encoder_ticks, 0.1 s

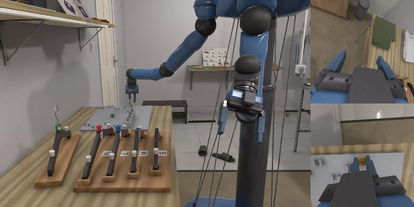R joints 54 40 48 -13 -76 47, 407 -749 56, -5 -29 -95, -99 16 0, 24. L joints 52 0 140 0 -100 25, 335 538 259, 40 51 -77, 91 -31 27, 94. Torso joints 710. Base. Camera 731 1122 528, -25 -93 -25, -96 26 -2
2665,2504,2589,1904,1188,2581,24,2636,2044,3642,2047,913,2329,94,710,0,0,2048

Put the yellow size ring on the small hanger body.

2652,2455,2752,1913,1071,2536,1,2636,2045,3641,2048,913,2329,94,710,0,0,2048
